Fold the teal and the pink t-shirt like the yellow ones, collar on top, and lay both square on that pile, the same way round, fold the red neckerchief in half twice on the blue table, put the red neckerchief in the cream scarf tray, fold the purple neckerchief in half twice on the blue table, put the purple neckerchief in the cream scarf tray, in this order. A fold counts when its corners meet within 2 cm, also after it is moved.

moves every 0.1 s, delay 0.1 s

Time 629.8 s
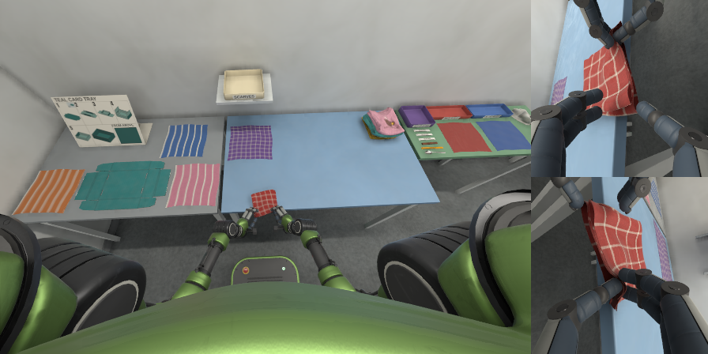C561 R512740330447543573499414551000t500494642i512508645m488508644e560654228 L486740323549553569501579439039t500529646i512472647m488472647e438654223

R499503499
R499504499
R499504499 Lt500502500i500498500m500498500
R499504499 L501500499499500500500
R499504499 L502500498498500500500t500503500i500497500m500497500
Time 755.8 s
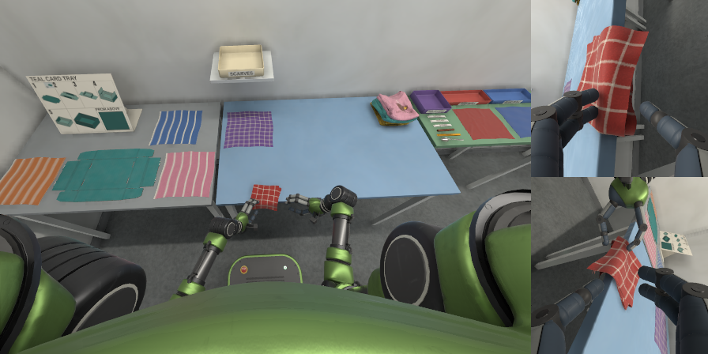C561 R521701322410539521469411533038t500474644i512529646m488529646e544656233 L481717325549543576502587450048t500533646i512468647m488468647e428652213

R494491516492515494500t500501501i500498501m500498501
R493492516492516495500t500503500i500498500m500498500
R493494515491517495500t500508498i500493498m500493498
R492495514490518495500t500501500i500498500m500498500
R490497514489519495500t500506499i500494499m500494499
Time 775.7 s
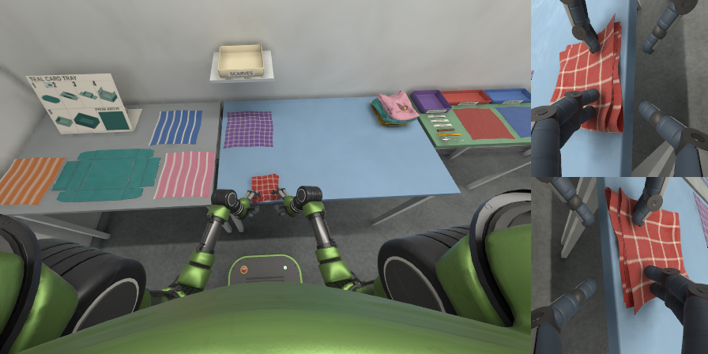C561 R506715333447568551498439580058t500465645i512536646m488543647e550656235 L483714331550568554502561421047t500531646i512469647m488465647e435656232

R500496498499500500500t500505500i500495500 Lt500495500i500505500m500505500
R500496498t500504500m500488500 L500498498501500500500i500505500m500506500
R500496497t500504501i500496500m500488500 L500498497503500500500t500497500i500505500m500506500
Ri500496501m500488500 L500499496506500500500t500498500m500506500
R500497496502500500500t500504500i500496500m500488499 L500500495507500500500t500497500i500503500m500506500
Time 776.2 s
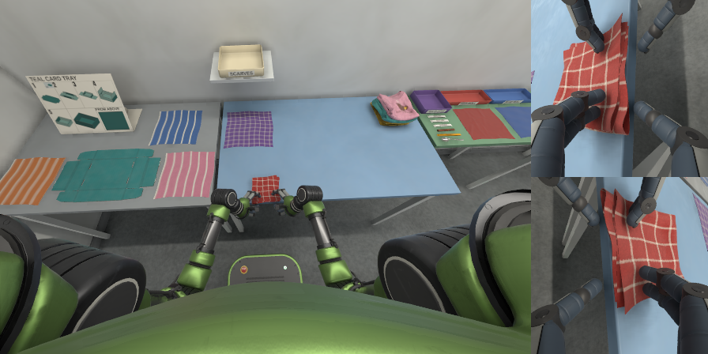C561 R506714332447569550498440580043t500472645i512530646m488534647e550656234 L483713331550568554502561421034t500525646i512476647m488471647e435656231

R500499496504500500500t500503500i500495500m500494499 L501500495508500500500i500502500m500506499
R500500495506500500500t500504500i500495500m500500499 L501500495508500500500t500497500i500503500m500507499
R500501495508500500500i500495500 L500501495509500500500i500502500m500503499
R500501495510500500500t500504500i500495500m500501500 L500501496510500500500t500494498i500505498m500506498
R500500495511500500500t500502500i500499500m500498500 L500501495510500500500t500499500i500501500m500502500
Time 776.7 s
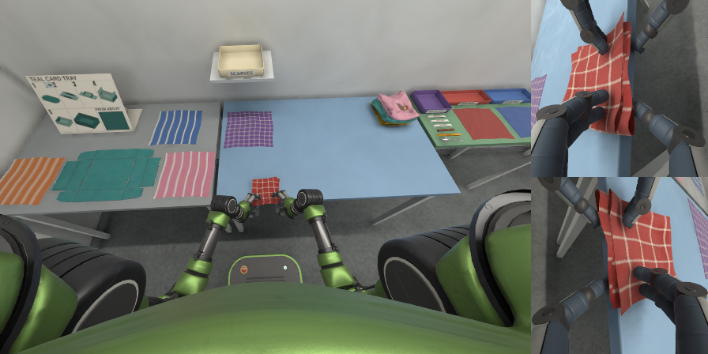C561 R506713331447565554498435576033t500477646i512524647m488530646e551656231 L483713329550562561502569428027t500522645i512480647m488476647e433656226

R500500495512500500500t500506498i500496499m500494499 L500501496511500500500t500495499i500504499m500505499
R500500495512500500500t500502500i500497500m500497500 L500501495511500500500t500500501i500501501m500502500
R500501495513500501500t500503500i500495500m500490500 L500501496512500500500t500498501i500502501m500505500
R501501495513500501500t500499500i500500501m500500501 L500501496512500500500t500500501
R501501495514500501500t500505498i500496499m500496499 L500501496512500501500t500498500i500502500m500505500
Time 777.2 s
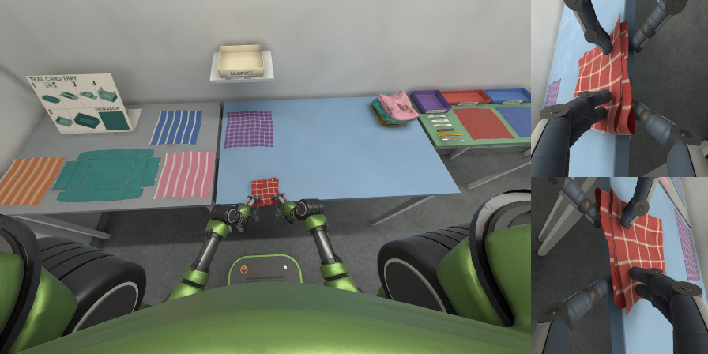C561 R506714330447556564498424565023t500481645i512519646m488524646e553654224 L483714328550552569502579439020t500518645i512483647m488479647e431654220

R501501495514500500500t500502500i500497500m500495500 L500501496512500501500t500498499i500502499m500502499
R500501495514500500500t500502501i500496500m500495500 L500502496513500501500t500494498i500505499m500504499
R500502495514500500500 L500502496513500500500t500499500i500501500m500504500
R500502496514500500500t500501501i500498500m500496500 L500502496513500500500t500497499i500503499m500504499
R500502496515500501500m500495500 L500501496512500500500t500491496i500507497m500509497
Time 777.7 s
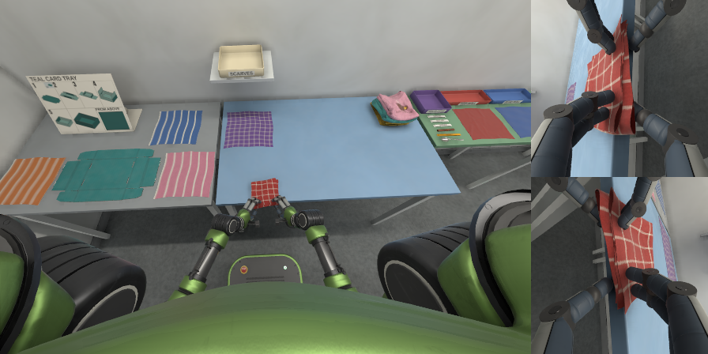C561 R506714329447543573498413550017t500484645i512515647m488520647e556652217 L483714327550540577501588453014t500514645i512486646m488482647e428652215

R500501497514500501500 L500501497511500500500t500485493i500512495m500514495
R500501497510500500500t500502500i500499500m500499500 L500501497508500500500t500487495m500512496
R501501498506500500500t500501500m500496500 Lt500493498i500508498
Rm500495499 Lt500496499i500507498m500508498
Rt500499500m500495499 Lt500498500i500505499m500506499
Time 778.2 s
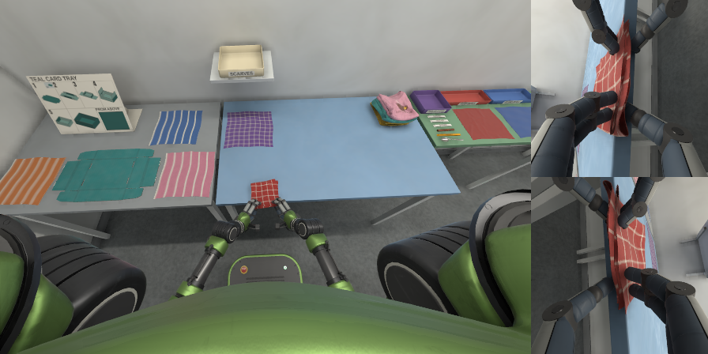C561 R506714328446531578499407536014t500485646i512514646m488518647e558650213 L483714327550531581501593464002t500506642i512489645m488486645e425651213

R500500500m500494499 Lt500500501i500504499m500504499
Lt500501501i500503500m500503499
Rm500494498 Lt500502501i500502500
Rm500494498 Lt500502501i500501500m500502500
Rm500493498 Lt500502501
Rm500493498 Lt500502501m500502500
Li500500501m500502500
hold
Rm500492497
hold
Rt500498500i500502500m500494497
R500499500
Rt500496500i500504500m500497497
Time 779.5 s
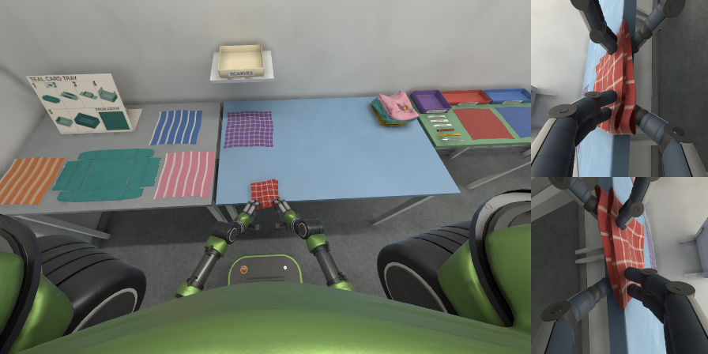C561 R506714328446531579499407536014t500484646i512514646m488515647e558650213 L483714327550530581501593464007t500511645i512489647m488484647e425651212

R500498500500500500500
R500497501t500496500i500504500m500501499
R500497501498500500500i500503500m500502500
R500497502495500500500t500497500i500504500m500505500
R500497504491500500500m500506501
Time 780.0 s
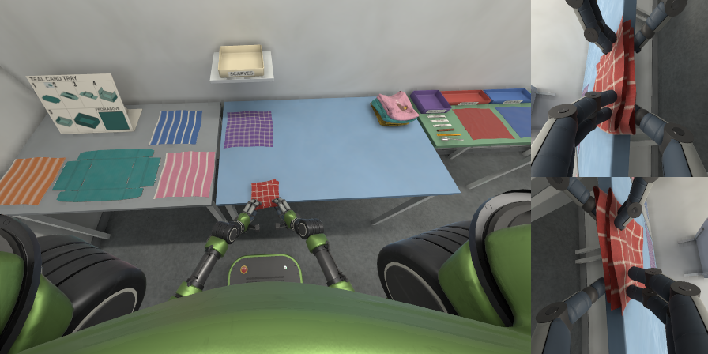C561 R506713328446531578499407536021t500479646i512519646m488515645e558650213 L483714326550530581501593464007t500511645i512489647m488484647e425651212

R500497505488500500500t500498500i500503500m500506502
R500497505485500499500
R500498505483500499500
R500498504483500499500
R500499504483500500500i500499500
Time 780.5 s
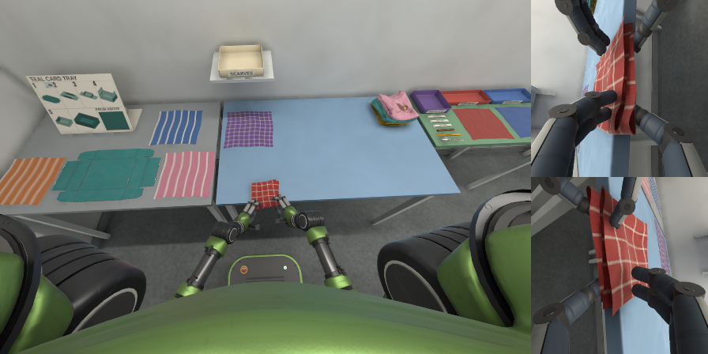C561 R506712330447543573498413550028t500477646i512522647m488522647e556652217 L483714326550531581501593464007t500511645i512489647m488484647e425651212

R499500503485500500500t500501500
R499501503487500500500t500502499m500498499
R500502502488500500500t500502500i500499500m500499500
R500502501491500500500m500498500
R500501499497500500500t500507498i500495499m500495499
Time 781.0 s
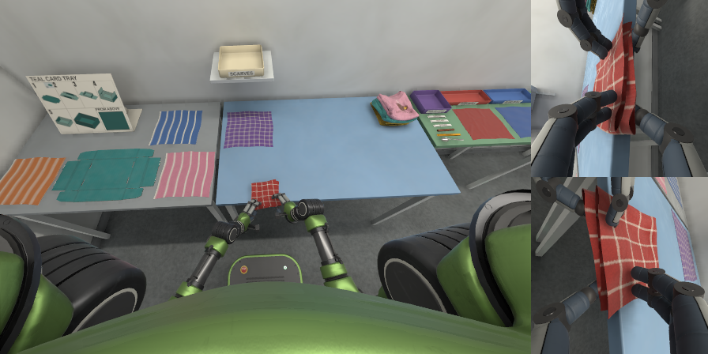C561 R506713331447557563498425566026t500478645i512522646m488521646e553654224 L483714326550531581501593464007t500511645i512489647m488484647e425651212

R500501498502500500500t500513495i500490497m500489497
R500502497506500500500t500517493i500487496m500485495
R501502496508500500500i500489496m500485495
R500503497510500500500t500506498i500496499m500489497
R500503497511500500500t500500501i500502501m500492498
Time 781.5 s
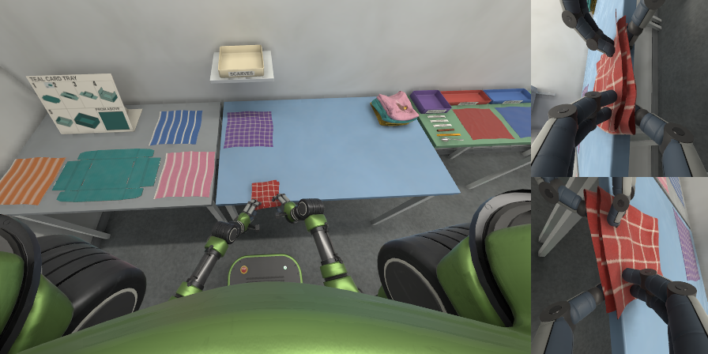C561 R506713330447556563498424565008t500489641i512510643m488519646e553654223 L483714326550530581501593464007t500511645i512489647m488484647e425651212

R500504497511500500500t500496503i500506503m500496500
R500503497512500500500i500504502
R500503497513500500500m500495499
R500503496513500500500t500501500i500499500m500493498
R500503496513500500500
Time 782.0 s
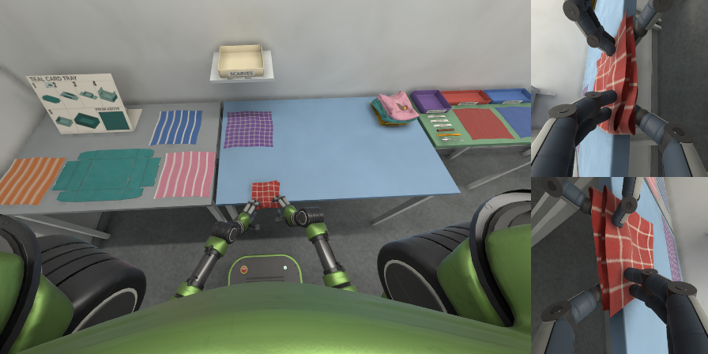C561 R506713329447546571498415553012t500487644i512514645m488518647e555652218 L483714327550531581501593464007t500511645i512489647m488484647e425651212

R500503496513500501500t500501500m500494499
R500503496513500501500t500501500m500493499
R500502497511500501500t500502499i500498500m500493498
R500502497508500500500t500504499i500497500m500492498
Ri500497499m500491497
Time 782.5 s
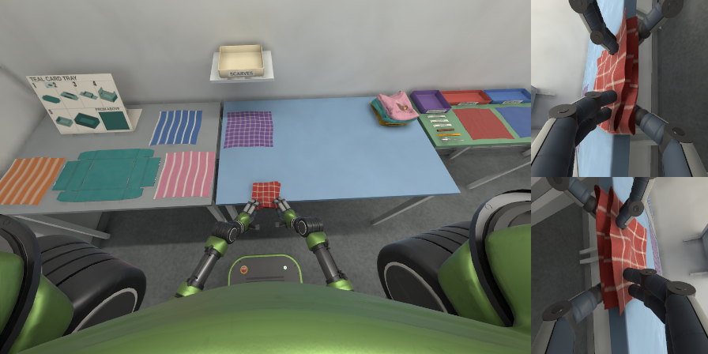C561 R506714328447533578499408538009t500489643i512512645m488517647e558650214 L483714327550531581501593464007t500511645i512489647m488484647e425651212

Rt500504499i500497499m500491497
hold
Rt500500501i500500501m500493498
Rt500498501i500501501m500495499
R501500500499500500500t500500501i500499500m500493498 L500499501t500501500
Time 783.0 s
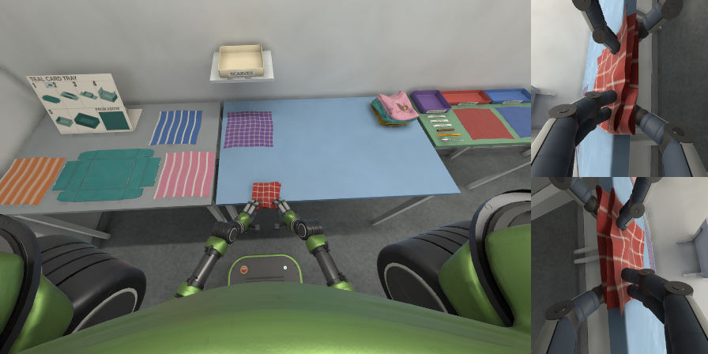C561 R506714328447530579499406534004t500492643i512510645m488515647e558650213 L483714327550531581501593464007t500511645i512489647m488484647e425651212

R500498500498500500500 L500497501499500500500t500502500i500500499
R500495501496500500500t500501500m500492498 L500494501497500500500t500503501i500499500
R500493501495500500500 L501493501
R500492501495500500500t500503498i500497499m500492497 L501493501496499500500t500501501i500499500m500503500
R500493501496500500500t500502499i500498499m500495498 L500494501496499500500m500502500
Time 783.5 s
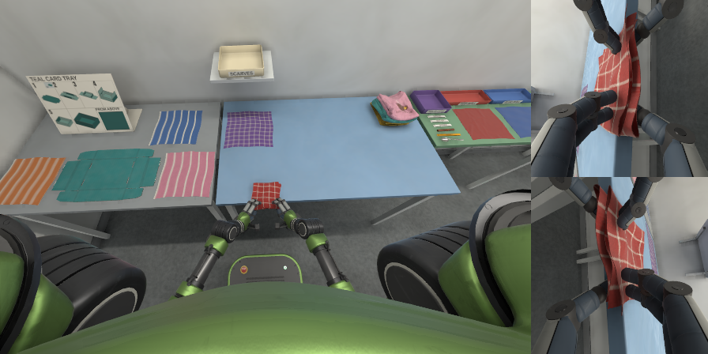C561 R506713328447532578499407538004t500491644i512510645m488512646e558650213 L483713327550532581501593462009t500513645i512488647m488486647e426651212

R499494501496500500500t500505498i500496499m500494498 L500494501496500500500t500498499i500502499m500502499
R500495501t500506498i500495499m500493498 L500494501497500500500t500492497i500507498m500505498
R500496501497500500500t500507497i500494498m500492497 L500495501497500500500t500487494i500511496m500509496
R500497501 Lt500485493i500513495m500511496
R500497501498500500500t500508497 L500498500498500500500t500487494m500510496
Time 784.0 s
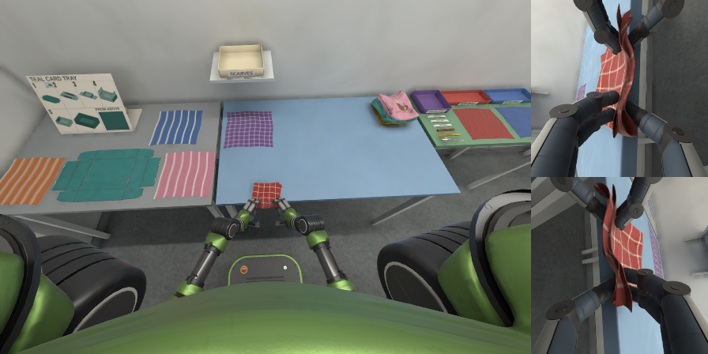C561 R506711328447536576499409542001t500492643i512509645m488510646e558650213 L483711327549536579501591458001t500509644i512492646m488490645e426651213

R499498500498500500500 L500499500498500500500t500489495i500509496m500509496
Lt500494497i500505498m500505498
R499500500498500500500t500509496i500493497m500491497 L500500499498500500500
Rt500510495i500492496m500490496
Ri500492497
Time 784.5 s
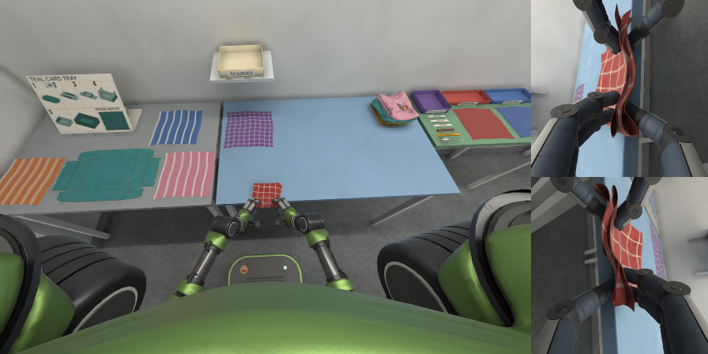C561 R506710328447538575499411545000t500492643i512509645m488510646e557650214 L483710327549538578501590456000t500509644i512492645m488491645e426652213

Lt500493497i500506498
Lm500506498
Lt500492497
hold
Rt500511495i500491497 L500500500i500507497
Rm500489496 Lt500491496m500507497
Ri500491496 Li500508497
Rt500512495i500490496 Lt500490496
Rt500513494m500488495 Lm500508497
hold
Lt500489495i500509496
L500499500i500510496m500509497
R500498500 L500498500t500488494m500509496
R500496501499500500500 L500496501499500500500m500510496
R500495501 L500495501
R500494502498500500500 L500494502498500500500t500487494
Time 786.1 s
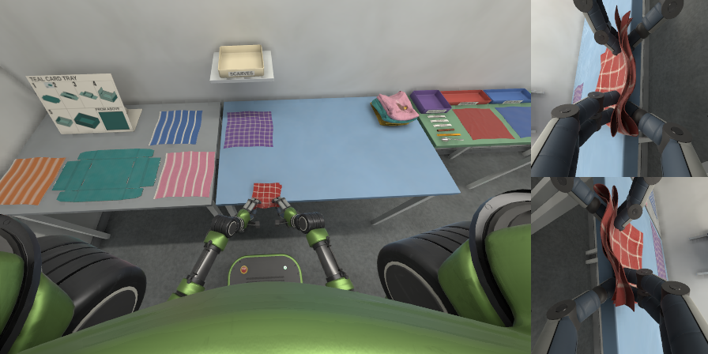C561 R506710328447539575499411546000t500492644i512509645m488509646e557650214 L483710327549539578501589455000t500509644i512492646m488491646e426652213

R500493502t500509496i500493497m500491496 L500493502i500511496
R500491503t500504499i500497499m500495498 L500491503i500511495m500511495
R500490504498500500500 L500490504498500500500t500486493
R500489505 L500489504i500512495
R500488505497500500500 L500488505498500500500
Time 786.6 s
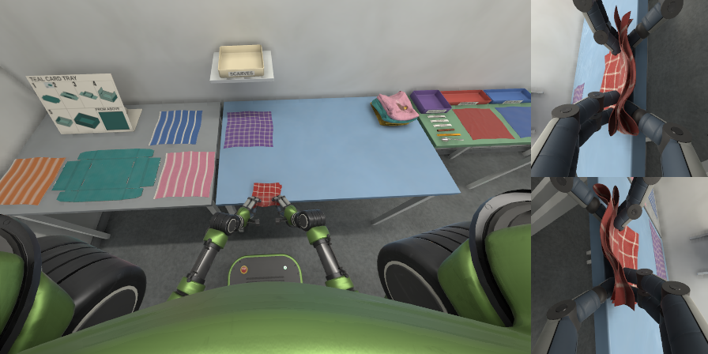C561 R506707329447541574499412548001t500491644i512509646m488509646e557651215 L483707328549541577501588453000t500509644i512492646m488491646e427652214

R500487506 L500487506497500500500
R500485507497500500500 L500485507497500500500
R500483509497500500500 L500483509496500499500
R500481511496500500500 L500480511496500499500
R500479512495500500500 L499479512495500500500
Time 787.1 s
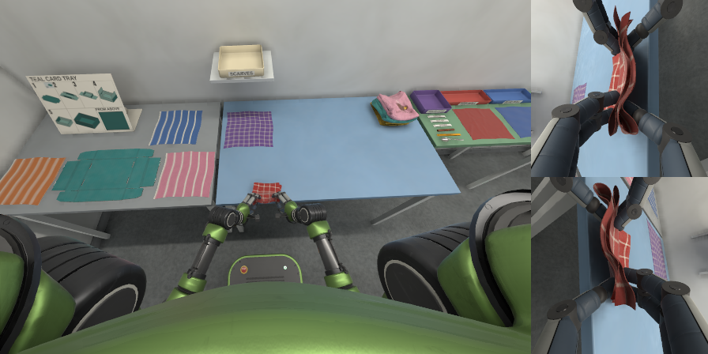C561 R506702332447544572499414551001t500492644i512509646m488509646e555652217 L483702330549543575501586449000t500509644i512492646m488491646e429653216

R499477514495500500500 L499476514495500500500
R499474516495500500500 L499475516495500500500
R499474517495500499500 L500474517495500500500
R500472519495500500500 L500473519495500500500
R500472519494500500500 L499472519495500500500
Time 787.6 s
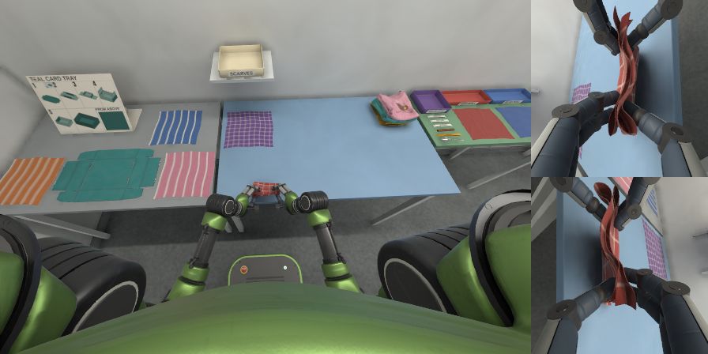C561 R506693337447548569499417556001t500492644i512509646m488509646e553654224 L483694336549548572502583444000t500509644i512493646m488491646e432655222

R500472521495500500500 L499471520495500500500
R499471522495500500500 L499471521495500500500
R499471523496500500500 L500471523496500500500
R499470524497500500500 L499471524496500500500
R499471525497500500500 L500471525
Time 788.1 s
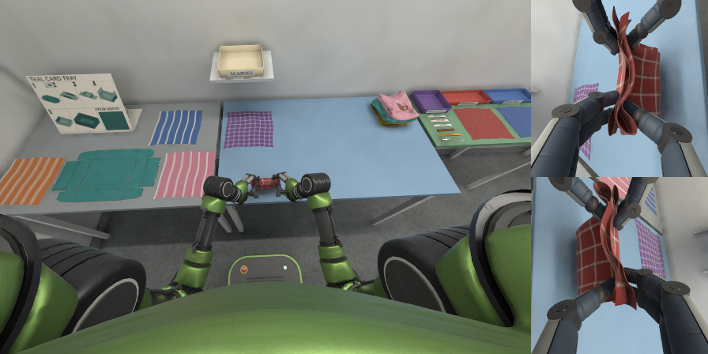C561 R505683345447553566499422562001t500492644i512509646m488509646e550656236 L483683344549553569502579438000t500509644i512493646m488491645e436657234

R499472526 L499471526498500500500
R499473527 L499472527
R499474527 L499474528
R499475528 L499476528
R499477528 L499477527
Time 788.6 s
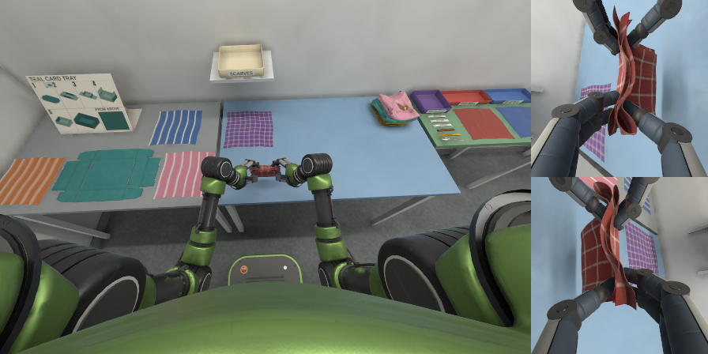C561 R505672355447555564498423564001t500492644i512509646m488509646e547657250 L483672354549555568502577436000t500509644i512493646m488491645e439657248

R499478528501500500500 L499478527501500500500
R499478528 L499478527
R499479527502500500500 L499479528502500500500
R499480527502500500500 L499480528502500500500
R499481527502500500500 L499481527502500500500
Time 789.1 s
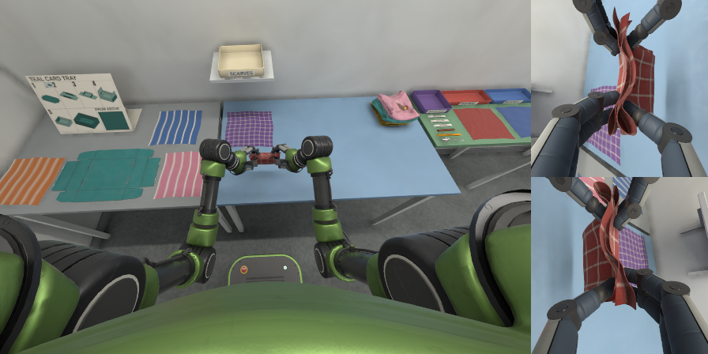C562 R505661368447555565498423564001t500492644i512509646m488509646e546653265 L483661366549554568502577437000t500509644i512493646m488491645e442653262

R500483527502500500500 L499482526502500500500
R500483526503500500500 L499483525502500500500
R500485525 L499485525502500500500
R499485524 L499486524503500500500
R499487523502500500500 L499487523
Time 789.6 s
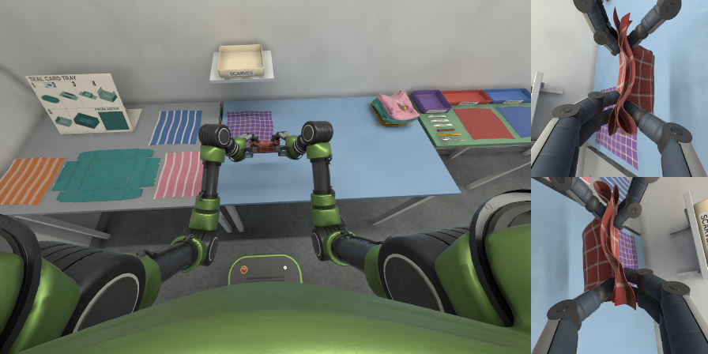C562 R505655379447553566498421561001t500492644i512509646m488509646e545650276 L483655377550553569502579439000t500509644i512493646m488491645e443650273

R499487522 L499487522
R499489521502500500500 L499488521502500500500
R499490519 L500489520
R500490518502500500500 L500491518
R500492514 L500492514
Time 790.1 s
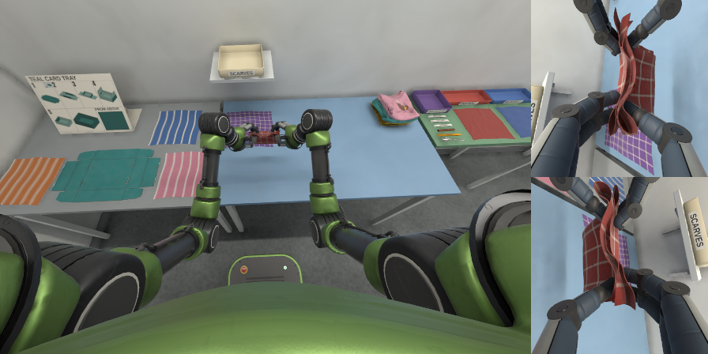C562 R505650388446551567498420560001t500492644i512509646m488509646e544647284 L482650386550551570502580441000t500509644i512492646m488491645e444647281

R500494509 L499495509
hold
hold
L500499499
hold
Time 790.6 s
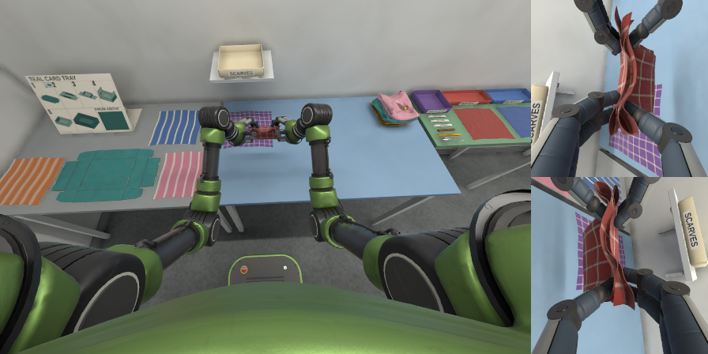C562 R505649391446551568498419559001t500492644i512509646m488509646e544646288 L482648390550550571502581441000t500509644i512492646m488491645e444645284

hold
hold
hold
hold
R500498499 L500497498
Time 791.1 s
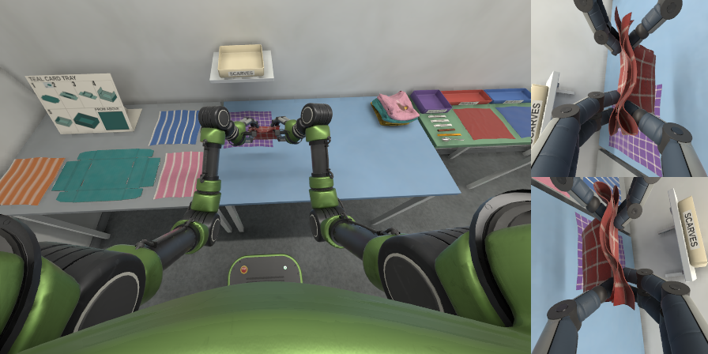C562 R505648392446550568498419559001t500492644i512509646m488509646e544646288 L482648390550550571502581441000t500509644i512492646m488491645e444645284

R500492499e500494503 L500491498e500494501
R500482499e500485503 L500482499e500485502
R500472499e499476504 L500473499e500476503
R500466499e499471504 L500466499e500471503
R500466499e499469504 L500466499e500470503
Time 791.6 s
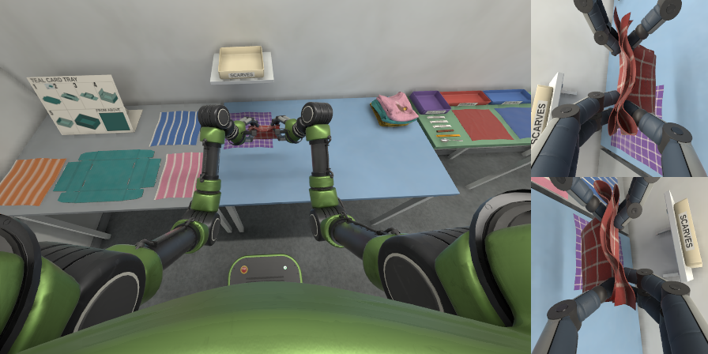C562 R510647390447550568499419559001t500492644i512509646m488509646e548645286 L487647388550550571502581441000t500509644i512492646m488491645e449644283

R500468499e500470503 L500468499e500470502
R500473499e500471500 L500473499e500471500
R500480499e500475498 L500480499e500475498
hold
hold
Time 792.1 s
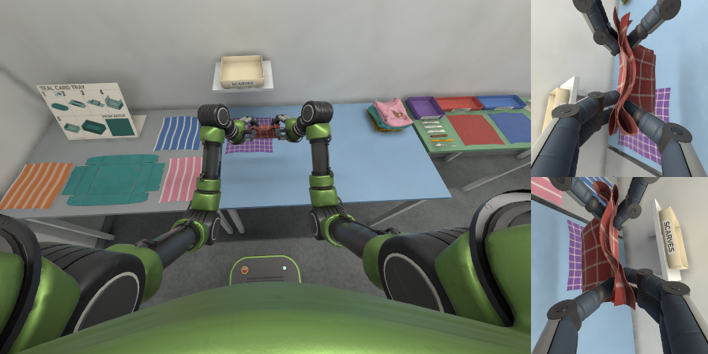C561 R509646387446550567498419559001t500492644i512509646m488509646e549645284 L487646385549550571502581441000t500509644i512492646m488491645e450644280

hold
R500499499
hold
hold
hold
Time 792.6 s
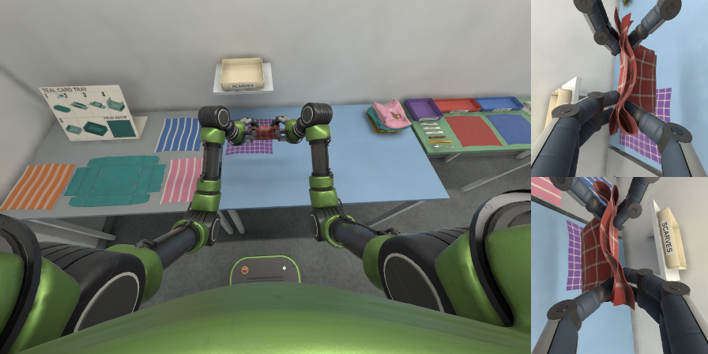C562 R506647387446550567498419559001t500492644i512509646m488509646e546645283 L484647385549550571502581441000t500509644i512492646m488491645e446644279

hold
B503502500
B511507500
B523515500
B534522501
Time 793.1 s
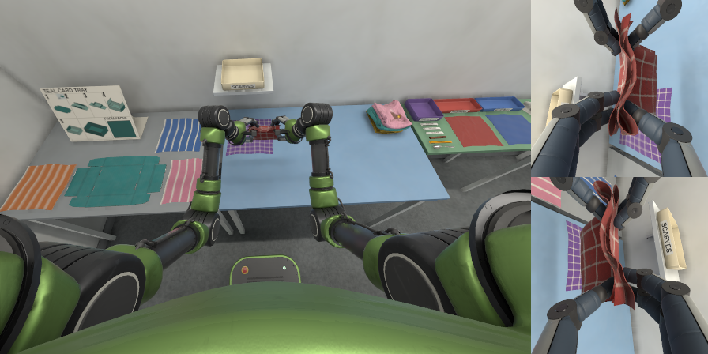C562 R505646387446550567498419559001t500492644i512509646m488509646e545645285 L483646386549550571502581441000t500509644i512492646m488491645e445644281

B543528501
B549531501
B551533500
B549532501
B544529501
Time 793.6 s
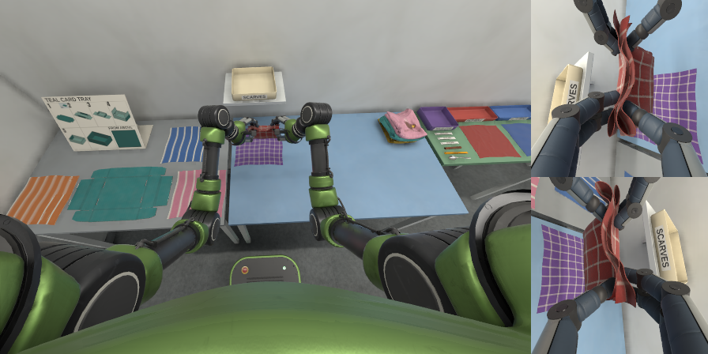C562 R509647392447551568498419559001t500492644i512509646m488509646e548644288 L487647391550551571502581441000t500509644i512492646m488491645e449644285

B536523501
B525516500
B513509500
hold
hold
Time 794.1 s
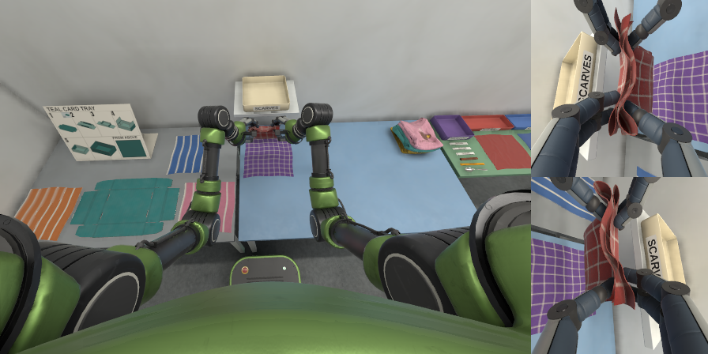C562 R514649389447551568498419559001t500492644i512509646m488509646e554646284 L491649387550550571502581441000t500509644i512492646m488491645e454646281

hold
hold
hold
hold
hold
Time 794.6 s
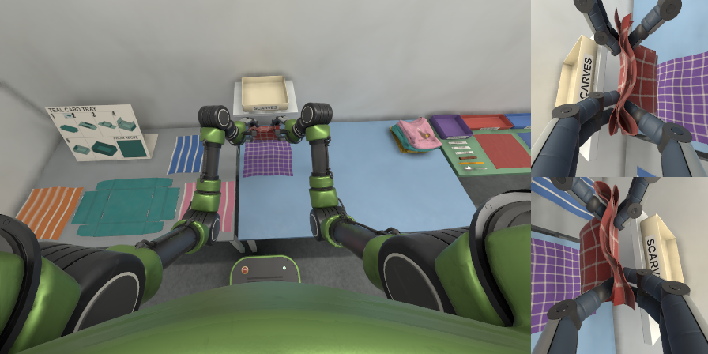C561 R509654392446550568498419559001t500492644i512509646m488509646e549651289 L487653390549550571502581441000t500509644i512492646m488491645e449651285

hold
hold
hold
hold
hold
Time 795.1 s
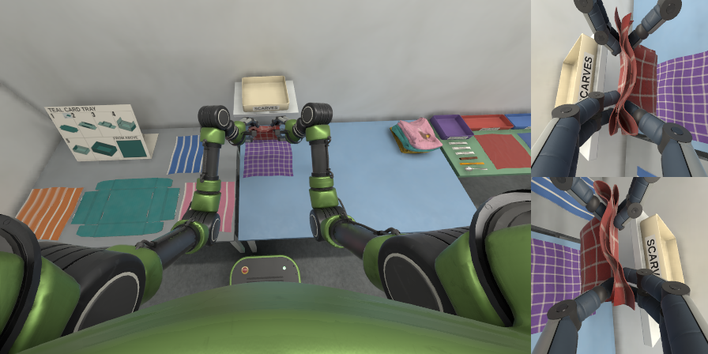C561 R510653391446550568498419559001t500492644i512509646m488509646e549651288 L487653390549550571502581441000t500509644i512492646m488491645e449651284

hold
hold
R500495498501500500500 L500495498501500500500
R500491498 L500491499
R500487499502500500500 L500487499502500500500
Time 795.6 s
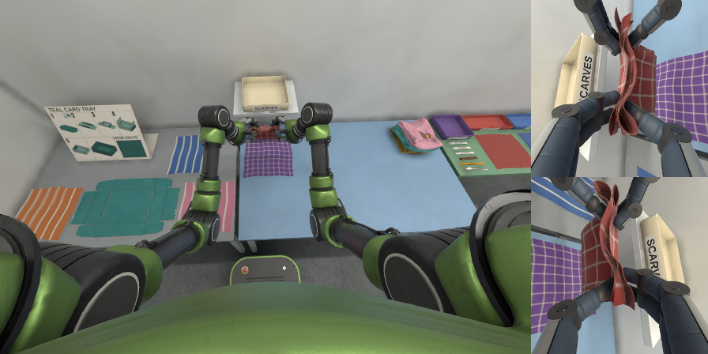C562 R513648390446550568498419559001t500492644i512509646m488509646e552646286 L491648388550550571502581441000t500509644i512492646m488491645e453646283

R500485500503500500500 L500485500503500500500
R500483501504500500500 L500483501504500500500
R500482502504500500500 L500482502504500500500
R500480502504500500500 L500480502504500500500
R500479503504500500500 L500479503504500500500
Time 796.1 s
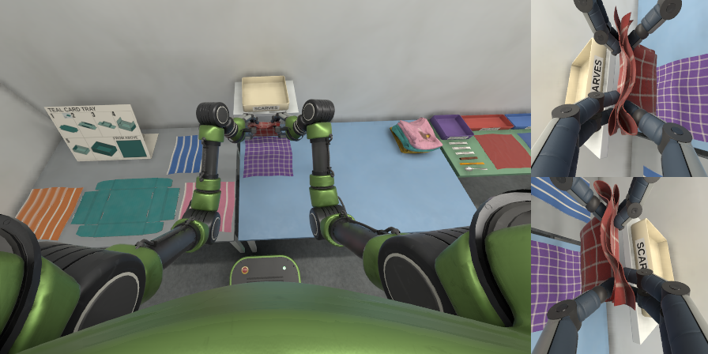C562 R513643390446548570498417556001t500492644i512509646m488509646e552646287 L491643389549548573502583444000t500509644i512492646m488491645e453645284

R500478504505500500500 L500478504505500500500
R499477505505500500500 L500477504505500500500
R499476505505500501500 L500477505505500501500
R499476506505500501500 L500476506505500501500
R500475507505500501500 L500476507506500500500
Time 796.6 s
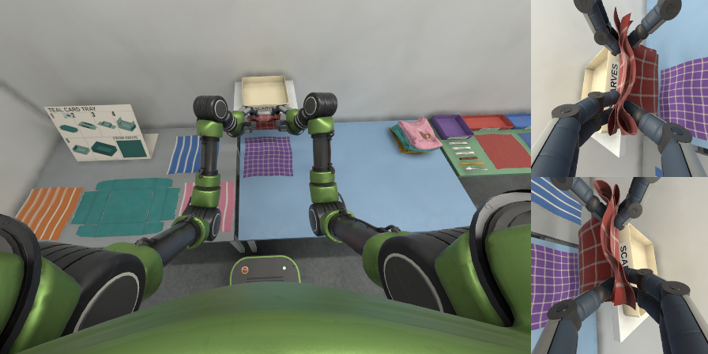C562 R513635392446544572498414551001t500492644i512509646m488509646e552644290 L491635391549544575502586449000t500509644i512492646m488491645e453644286

R500475508506500500500 L499476508506500500500
R500475509506500500500 L499475509506500500500
R500475509506500500500 L499474510506500500500
R499474512506500500500 L499474512506500500500
R500473514505500500500 L499474514505500500500
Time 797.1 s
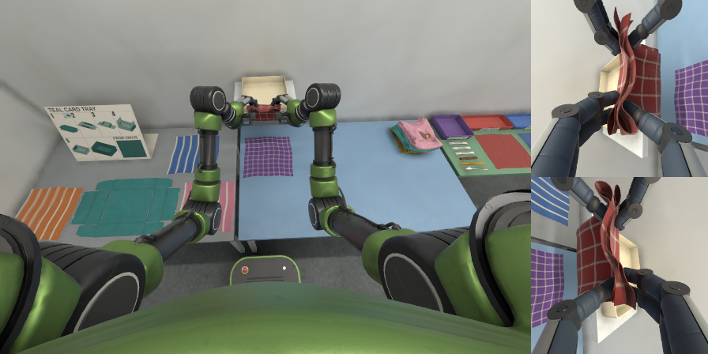C562 R513625396446538575499410544001t500492644i512509646m488509646e551642294 L491625394549538578501590456000t500509644i512492646m488491645e454641291

R499472517505500500500 L499472517505500500500
R499472519505500500500 L500472519504500500500
R499474521 L500473522504500500500
R500476523503500500500 L499476523
R500480525 L499480525
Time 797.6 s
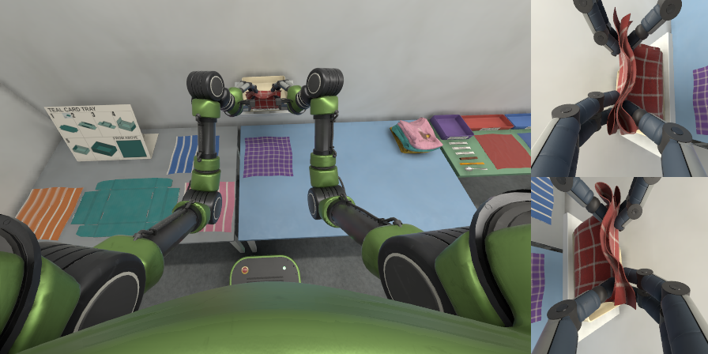C562 R513615403446533577499408539001t500492644i512509646m488509646e551637302 L491615401549533580501592461000t500509644i512492646m488491645e454636298

R500485526 L499485526
R499490527499500500500 L499490527499500500500
R499494529498501500500 L499494529498500500500
R499496531496501500500 L498496531497499500500
R499497533495500500500 L498497533496499500500
